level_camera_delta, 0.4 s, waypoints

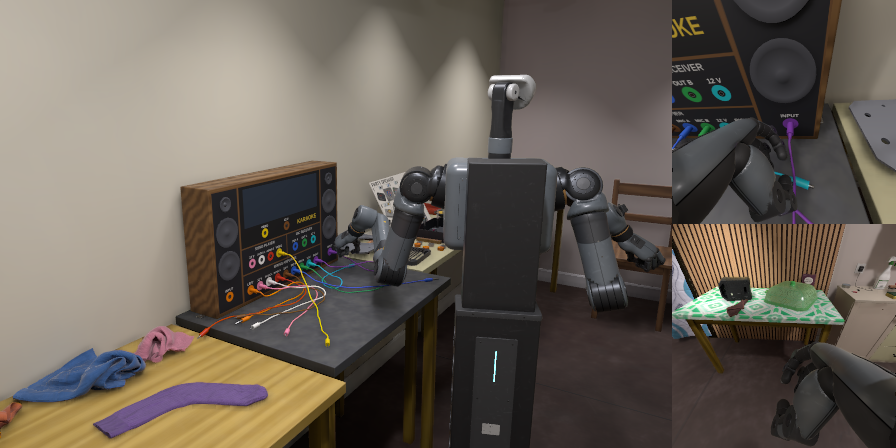R 987 566 1644, 33 84 43, 65 13 -75, 10, tips 17 28 107, 26 65 109, 6 44 75, -13 40 67. L 43 639 2036, 22 88 41, 97 -16 -18, 10, tips 17 -28 107, 26 -64 109, 6 -43 75, -13 -40 67. Base. Camera 702, 0 25 97, 100 1 0

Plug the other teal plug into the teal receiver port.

R500500500500500500499t501500500i500500500m500501500r500500501 L500508496502529505501t500501500i500500500m500500500r500499500 B500500500
